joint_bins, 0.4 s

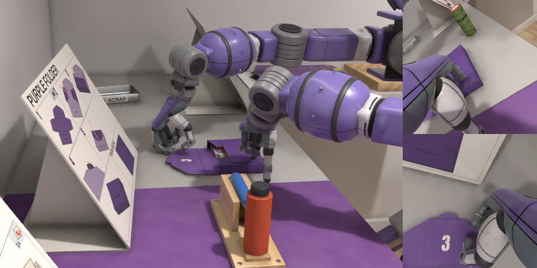R joints 129 0 -102 29 91 -80 59, 689 -41 9, -37 21 -91, 79 -44 -42, 13, tips 17 28 107, 17 68 108, 6 44 75, -10 40 66. L joints 121 46 -83 92 114 -68 -49, 535 112 36, 0 1 -100, 1 100 1, 73, tips 15 13 123, 16 -108 123, 6 -43 74, -10 -40 66. Torso joints 267. Base. Camera 827 1100 481, -15 -93 -35, -99 15 3

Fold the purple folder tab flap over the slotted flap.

132 128 133 126 132 117 126 27 128 128 128 129 127 127 128 128 128 128 128 128 128 128 128 128 128 128 128 195 128 128 128 128 128 128 128 128 128 128 128 128 128 128 128 128
